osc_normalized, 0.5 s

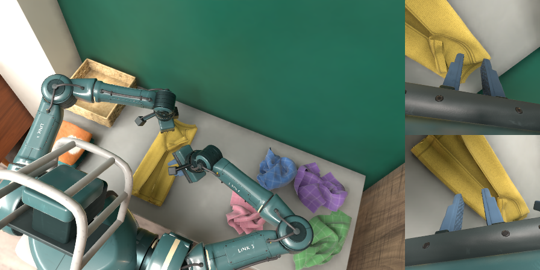R 352 -85 877, -1 54 -84, 45 75 48, 29. L 490 21 884, 18 15 -97, 78 58 24, 28. Base. Camera -36 -297 1911, 46 15 -88, 39 -92 5

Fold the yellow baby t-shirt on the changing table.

[0.367, -0.229, 0.047, -0.155, 0.266, -0.471, 0.46, 0.115, 0.206, 0.030, -0.229, 0.109, -0.342, 0.49, 0.000, 0.000, 0.000]
